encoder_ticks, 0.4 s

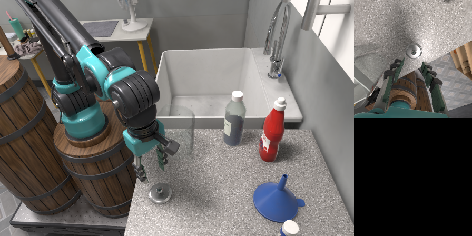R joints 44 8 112 0 90 0, 592 -407 425, -1 1 -100, -69 -72 0, 50. Camera 724 -780 961, -11 73 -68, 99 8 -7
2547,2143,3324,2048,3076,2048,50

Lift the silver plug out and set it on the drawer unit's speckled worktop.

2547,2075,3226,2049,3076,2048,50
